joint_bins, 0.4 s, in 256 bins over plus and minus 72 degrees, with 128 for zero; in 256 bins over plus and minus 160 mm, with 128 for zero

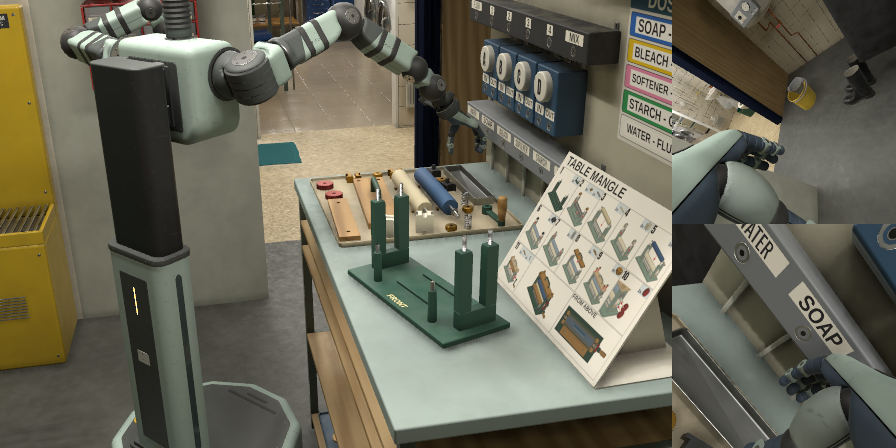R joints 112 4 -28 72 -7 -9 34, 631 -425 978, 0 1 -100, 78 -62 -1, 62, tips 13 2 105, 18 77 105, 3 77 105, -10 77 102. L joints 163 89 43 131 81 7 -49, 402 364 1107, 0 0 -100, -100 0 0, 81, tips 13 10 103, 18 -89 104, 3 -89 105, -11 -90 102. Torso joints 815. Base. Camera -1151 -1502 1605, 70 61 -38, 64 -76 -3

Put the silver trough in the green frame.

122 130 130 117 131 122 131 197 128 128 128 128 128 128 128 128 128 128 128 128 128 128 128 128 128 128 128 255 128 128 128 128 128 128 128 128 128 128 128 128 128 128 128 128
